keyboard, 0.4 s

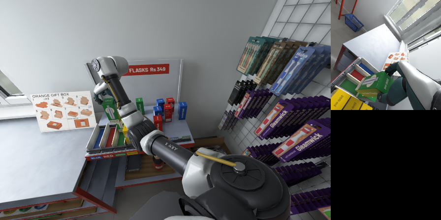R -308 358 485, -2 99 17, -99 0 -14, 51, tips 15 13 124, 24 79 125, 7 79 125, -10 42 56, -22 42 51. Base. Head -40 40. Camera 675, 0 65 76, 100 0 0

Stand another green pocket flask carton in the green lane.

> a2 f80 s1 x15
